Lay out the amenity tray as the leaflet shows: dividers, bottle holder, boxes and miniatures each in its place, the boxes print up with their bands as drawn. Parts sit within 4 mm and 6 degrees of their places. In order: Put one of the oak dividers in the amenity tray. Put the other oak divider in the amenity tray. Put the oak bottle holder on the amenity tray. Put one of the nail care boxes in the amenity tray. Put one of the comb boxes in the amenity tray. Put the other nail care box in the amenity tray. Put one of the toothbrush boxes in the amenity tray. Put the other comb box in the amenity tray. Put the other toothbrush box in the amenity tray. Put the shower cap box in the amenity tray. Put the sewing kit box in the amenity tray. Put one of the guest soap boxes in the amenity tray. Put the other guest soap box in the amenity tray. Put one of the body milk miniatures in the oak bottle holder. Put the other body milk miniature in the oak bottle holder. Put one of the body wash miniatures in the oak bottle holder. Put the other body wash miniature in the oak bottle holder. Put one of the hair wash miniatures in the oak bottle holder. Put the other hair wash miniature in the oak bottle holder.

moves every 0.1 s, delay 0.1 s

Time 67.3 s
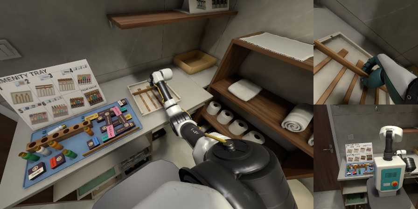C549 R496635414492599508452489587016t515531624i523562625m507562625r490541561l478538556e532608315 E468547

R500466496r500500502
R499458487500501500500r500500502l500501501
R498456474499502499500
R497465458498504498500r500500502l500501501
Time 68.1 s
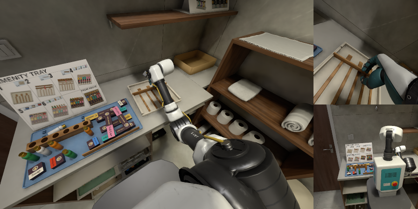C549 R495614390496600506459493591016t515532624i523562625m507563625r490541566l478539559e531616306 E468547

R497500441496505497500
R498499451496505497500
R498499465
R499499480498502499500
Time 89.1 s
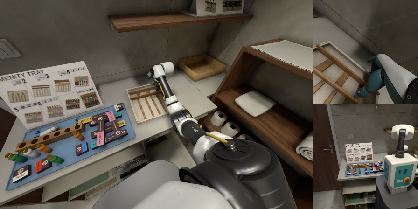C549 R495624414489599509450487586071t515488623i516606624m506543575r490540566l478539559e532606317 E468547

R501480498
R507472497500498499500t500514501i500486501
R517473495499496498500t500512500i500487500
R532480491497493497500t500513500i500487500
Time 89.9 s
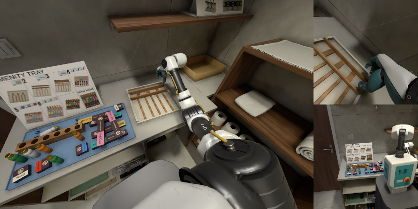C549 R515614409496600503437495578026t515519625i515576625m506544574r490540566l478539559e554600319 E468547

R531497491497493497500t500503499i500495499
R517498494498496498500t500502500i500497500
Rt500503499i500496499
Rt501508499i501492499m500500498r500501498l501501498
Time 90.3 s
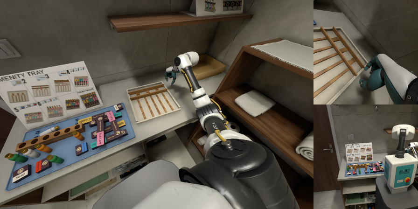C549 R527614406500600500431500572018t515524624i515569625m506544574r490540566l478539559e562597319 E468547

Rt500501500i500499500m500500501r500501500l501500500
Rt500505499i500496499m500500499r500500499l500500499
Rt499500500i500501500m500500501r500500501l500500501
Rt499498501i499502501l500500501 B499500504
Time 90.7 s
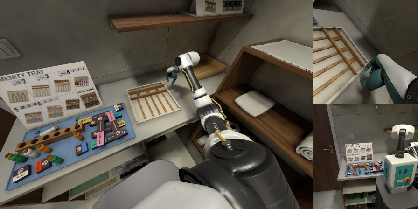C549 R527614406500600499431500572011t515528623i516565624m506543573r490540565l479539558e563597319 E468547

Rt500497501m500500501r500500501 B497499512
B496498520
B494497528
B492496536
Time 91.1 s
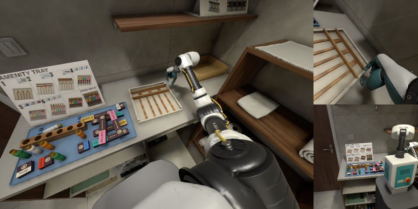C549 R527614406500600500431500572015t515526624i515568626m506543574r490540566l479539559e562597319 E468547

B490496544
B489495551
B488494556
B486494562
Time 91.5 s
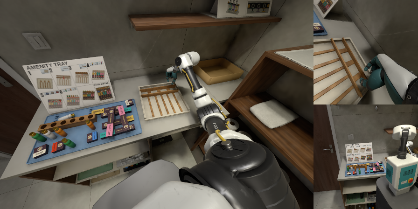C549 R527614406500600500431500572015t515526624i515568626m506543574r490540566l479539559e561597320 E468547

B485493568
B484492571
B483492575
B483492578
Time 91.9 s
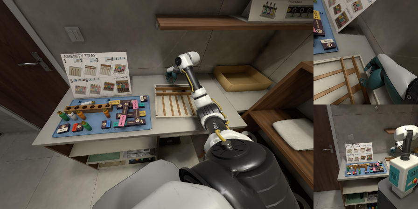C549 R527614406500600499431500572015t515526624i515568626m506543574r490540566l479539559e561597320 E468547

B483492580
B483491582
B483491581
B482491580
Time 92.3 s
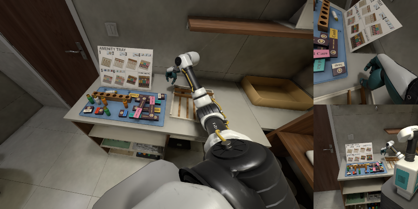C549 R527614406500600499431500572015t515526624i515568626m506543574r490540566l479539559e561597320 E468547

B482492580
B483492577
B484492574
B485493571
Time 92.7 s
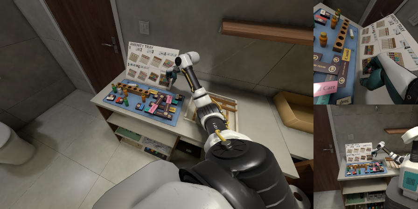C549 R527614406500600499431500572015t515526624i515568626m506543574r490540566l479539559e561597320 E468547

B486494565
B487494561
B488494555
B489495548
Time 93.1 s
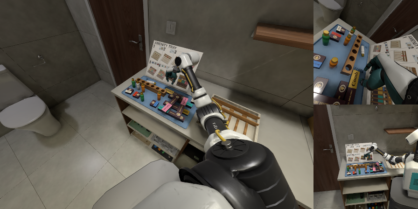C549 R527614406500600499431500572015t515526624i515568626m506543574r490540566l479539559e561597320 E468547

B491496541
B493497533
B494497525
B496498517
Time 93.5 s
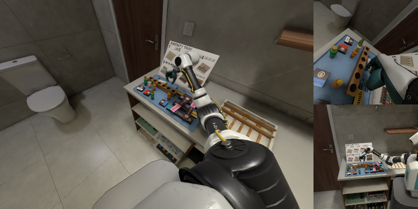C549 R527614406500600499431500572015t515526624i515568626m506543574r490540566l479539559e562597319 E468547

B498499509
hold
hold
hold
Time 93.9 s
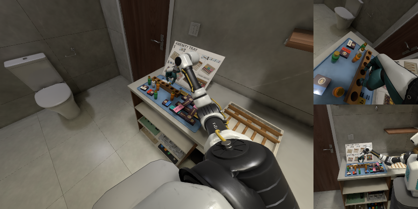C549 R527614406500600499431500572015t515526624i515568626m506543574r490540566l479539559e562597319 E468547

R496498507
R492498517
R485498530501499500500
R482498536501498499500
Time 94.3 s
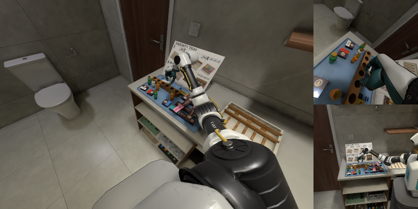C549 R525614411500600499431500572015t515526624i515568626m506543574r490540566l479539559e553595324 E468547

R484499528
R491502515
R498514504
R500525499
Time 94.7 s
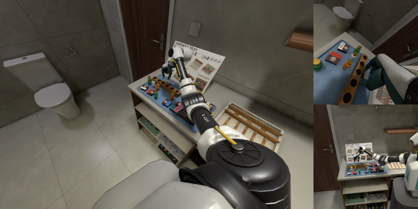C549 R521615420501600500429501571015t515526624i515568626m506543574r490540566l479539559e544589328 E468547

R500528498
R499520499
R499511499
R499505498
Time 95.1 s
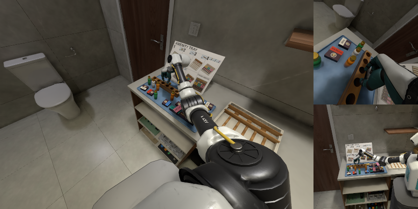C549 R520625421501600500429500571015t515526624i515568626m506543574r490540566l479539559e543592327 E468547

hold
hold
hold
hold
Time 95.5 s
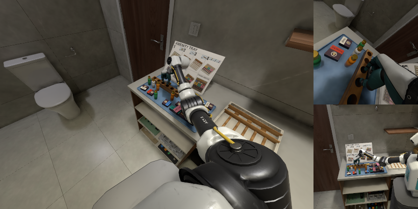C549 R520627421501600500429500571015t515526624i515568626m506543574r490540566l479539559e543592327 E468547

R500500498500500501500
R500507498
R501514497
R500513497
R499507498
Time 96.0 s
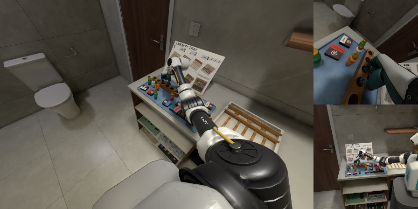C549 R521631420500600500429500571015t515526624i515568626m506543574r490540566l479539559e543593326 E468547

R499501499
hold
hold
hold
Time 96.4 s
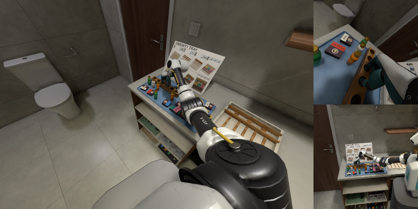C549 R520632420500600500429500571015t515526624i515568626m506543574r490540566l479539559e543594326 E468547

Rt500505500i500494500
hold
Rt500505500i501494500
Rt500504500i501493500
Rt500504500i500498499
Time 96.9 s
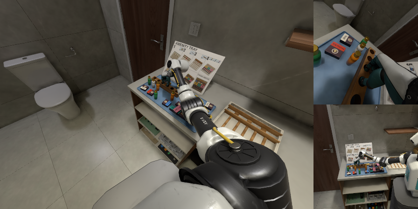C549 R520632420500600500429500571007t515531625i516563626m506543574r490540566l479539559e543593326 E468547

Rt500506498i501491497r500500499
Rt501513495i502485494m500500497r500500497l500500498
Rt502519493i504479492l501500497
R500495498m500500497r500500497
R500489498m500500497r500500497l501501497
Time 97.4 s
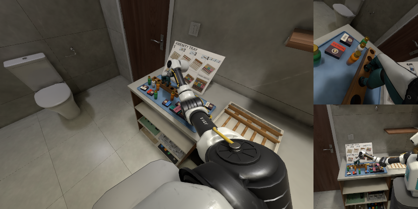C549 R520632420500600500429500571005t515532624i516561625m506544572r490540563l479539557e543594326 E468547

R500478498i502481493m500500497r500500497
R500466498m500500497r500500497l500500498
R499455499m500500497r500500497l500500498
R499448498
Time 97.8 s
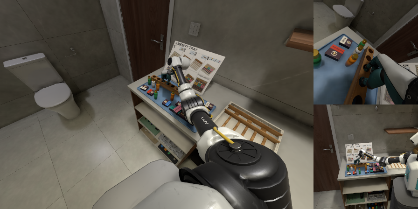C549 R521624420500600500429500571006t515532624i516561625m506544568r490540560l479539554e544591327 E468547

R499448498t503519493m500500497r500501497l500501498
R500455496
R499465490500499500500m500500497l500501498
R499478478500498500500
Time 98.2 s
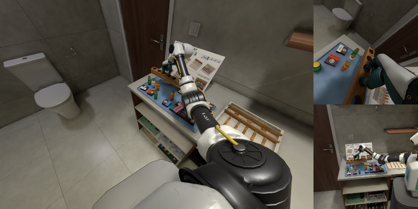C549 R520606420500600500429500571005t515532624i516561625m506544565r490541557l479540552e544586330 E468547

R498488464500497500500m500501498r499501499l500501499
R498495452500496500500
R497497445499496500500
R496498444499496500500r500502499
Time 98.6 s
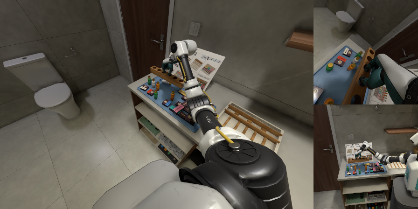C549 R520602405500600501426499568006t516532624i516561625m506545563r490542556l478541551e557595322 E468547

R496498451499496500500
R496499464
R497499479499498501500
R498498491
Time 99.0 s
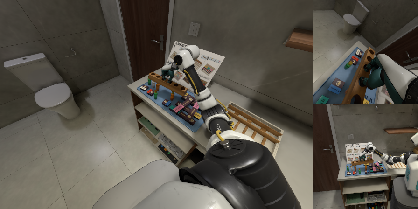C549 R518602389500600501424500565006t516532624i516561625m506545563r490543555l478541551e570597315 E468547

hold
hold
Rl501499502
R500498498
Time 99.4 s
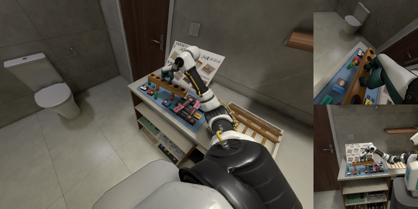C549 R518602388500600500423500564006t516532624i516561625m506545563r490543555l478541551e571596315 E468547

hold
Rl501499501
hold
Rl501499501
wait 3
B498499497
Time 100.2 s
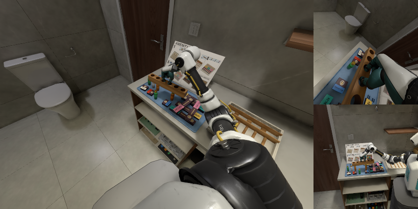C549 R518602388500600500423500564006t516532624i516561625m506545563r490543556l479539553e571596315 E468547

B494495488
B488489475
B482484462
R504497498500500500500 B476480451
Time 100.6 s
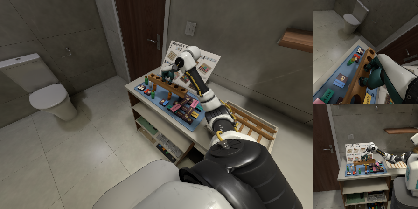C549 R519602387500600500423500564006t516532624i516561625m506545563r490543556l479539553e578596312 E468547

B472477442
B469475436
R498497497 B468474433
B467474432
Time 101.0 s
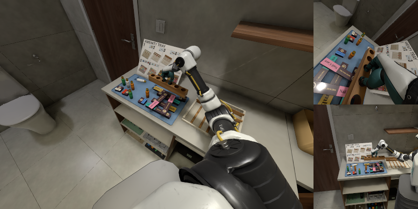C549 R518602387500600499423500564006t516532624i516561625m506545563r490543556l479539553e576596312 E468547

B468475435
B470476440
B475479447
B480483457
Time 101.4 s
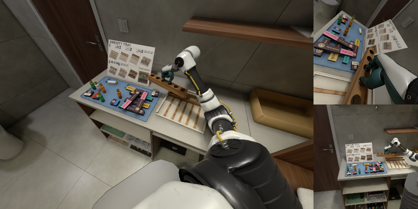C549 R518602387500600500423500564006t516532624i516561625m506545563r490543556l479539553e573596313 E468547

B485488469
B492493483
hold
hold
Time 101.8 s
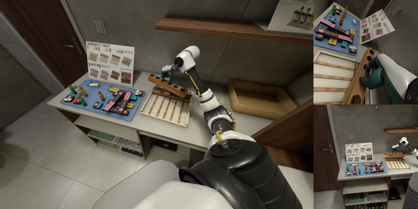C549 R517601387500600500423500564006t516532624i516561625m506545563r490543556l479539553e569597316 E468547

hold
hold
hold
hold
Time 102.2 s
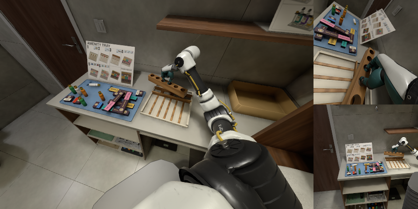C549 R518602387500600499423500564006t516532624i516561625m506545563r490543556l479539553e571596315 E468547

hold
hold
hold
hold
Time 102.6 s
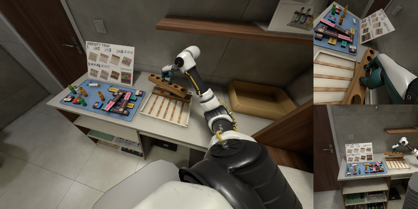C549 R518602387500600500423500564006t516532624i516561625m506545563r490543556l479539553e571596315 E468547

hold
R504504503500498500500
R509513510500495500500
R518526522501490500500
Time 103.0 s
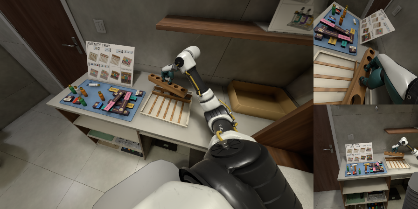C549 R519603389500600499422500563006t516532624i516561625m506545563r490543556l479539553e571596315 E468547

R525535531501485501500
R529532535501484501500
R528523534502485501500
R524512529502486501500
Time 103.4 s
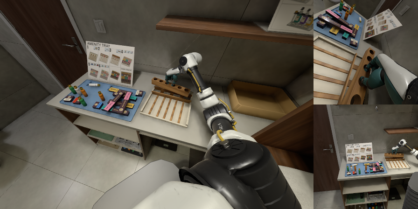C549 R529616401499600500412499547006t516532624i516561625m506545563r490543556l479539553e566593319 E468547

R518504521501488500500
R512500513501492500500
R505502505
R502503500
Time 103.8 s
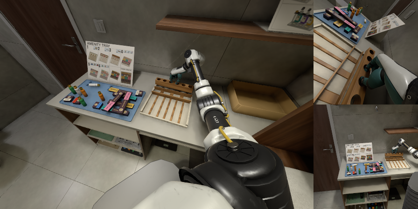C549 R536620409497600500406497534006t516532624i516561625m506545563r490543556l479539553e560587326 E468547

R500502498
R500501498
hold
hold
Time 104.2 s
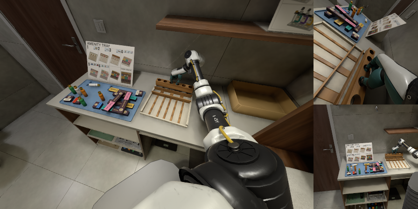C549 R536622410498600501406498534006t516532624i516561625m506545563r490543556l479539553e559587326 E468547

hold
R499501498501499500500
R499505498
R499507497
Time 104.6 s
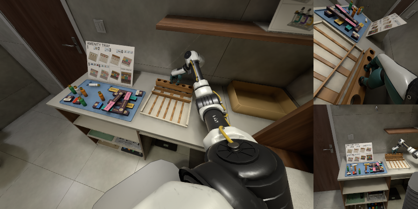C549 R536623410498600502406497533006t516532624i516561625m506545563r490543556l479539553e559588325 E468547

R499505496
R499503495
R499502495
R499501496
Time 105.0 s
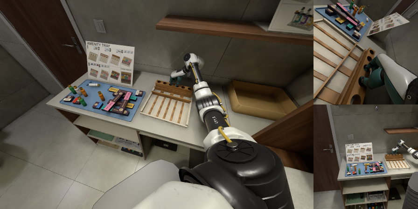C549 R536626409498600501406498533006t516532624i516561625m506545563r490543556l479539553e560590324 E468547

R500502498
R500503499
R500503499
hold
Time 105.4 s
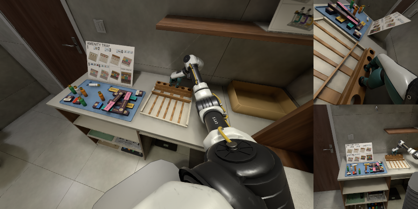C549 R536628409498600501406497533006t516532624i516561625m506545563r490543556l479539553e560590324 E468547

hold
hold
R500500498
R500504498
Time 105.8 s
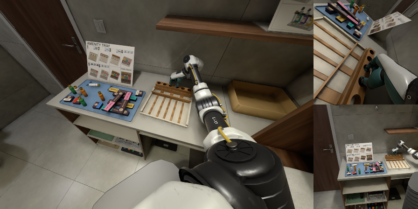C549 R536628409498600502406497533006t516532624i516561625m506545563r490543556l479539553e560590324 E468547

R500505498
R499503498
R499500498
hold
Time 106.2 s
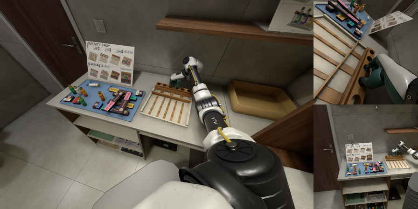C549 R536631409498600501406497533006t516532624i516561625m506545563r490543556l479539553e559591324 E468547

hold
R500497498
hold
Rt501510497i502490497l500499501
Rt501500500i500499500l500500501
Rt500498500i500502500l500501500
Rt500496500i499504500l500501500
R500498498t500495500i500506499m500500502r500499502l501500501
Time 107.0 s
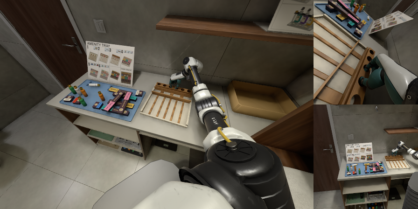C549 R536631409498600502406497533010t516529624i516563626m506545563r490544555l478540553e559591324 E468547

Rt499495500m500497504r500497504l500500503
Rt500498500i500503500m500500505r500498506l500500503
Rt499500500m500500506r500499504l500500503
R499491498m500500506r500500502l500500503
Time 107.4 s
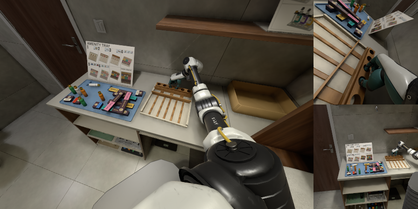C549 R536631409498600502406497533016t515526624i515568625m506544568r490541561l478539557e559591324 E468547

R499480498m500500505r500500502l501500502
R500475498m500499503l501500502
R500481498m500500502r500500502
R499490498r500500502
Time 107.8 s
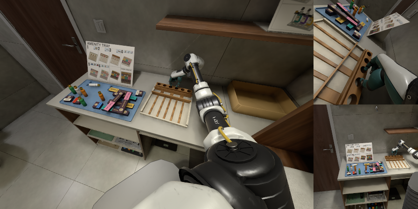C549 R536624409498600502406497533015t515526624i515568626m506543573r490541563l479539559e560589325 E468547

Rr500500502
Rr500500502
R500498498
Rr500499501
hold
Rt500496501i500505501m499500505
Rt500484502i501517502m499505522
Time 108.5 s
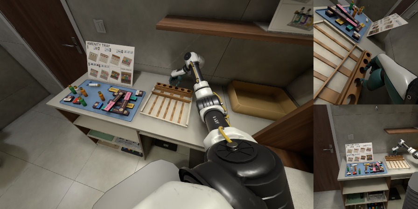C549 R536623409498600502406497533015t515526624i515569626m506543574r490540566l479539559e560589325 E468547

Rt500473502i505529501m498527544
Rt501469499i504528498m499552545
Rt500476497i506520497m500557528
Ri505509498m502535508
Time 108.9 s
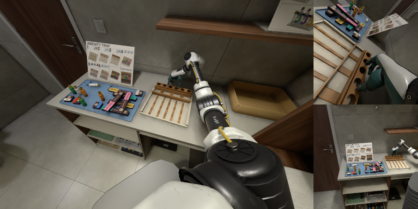C549 R536623409498600502406497533077t515497625i519598627m504578623r490540566l479539559e560589325 E468547

Rt500494498i504507498m502518500
hold
hold
hold
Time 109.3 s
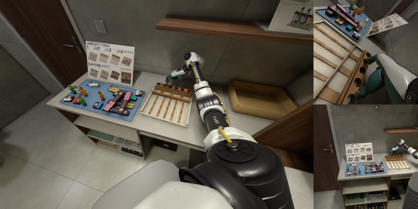C549 R536623409498600502406497533096t515488623i524606624m506606626r490540566l479539559e560589325 E468547

R492497495500499500500t500511501i500495501m500494499
R483497491t500517501i500488501m500488499
R468498484500498500500t500516501i500486501m500488500
R455499478500497500500t500514500i500488500m500487500
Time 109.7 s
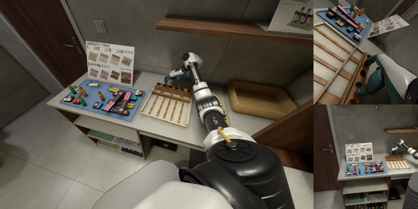C549 R530623406498600501405497532078t515502624i524594626m506596625r490540566l479539559e560592323 E468547

R445498474500497500500t500514501i500489500m500487501
R439498472500497500500t500506500i500489500m500488500
R437498472500496499500t500505500i500489500m500489500
R437498471499496499500t500503500i500496500m500495500
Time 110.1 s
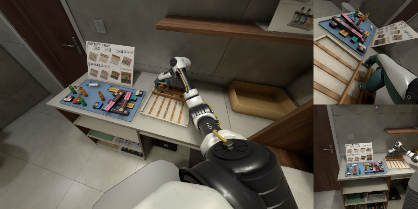C549 R507623396499600501404498527053t515513624i524581626m506581625r490540566l479539559e550602319 E468547

R438498472499496500500i500496500m500496500
R437498471500496500500t500502500
R438498472500496500500t500508499i499494499m500495499r500500498l500500498
R438498472500497500500t500503500i500498500m500498500r499500500l500499500
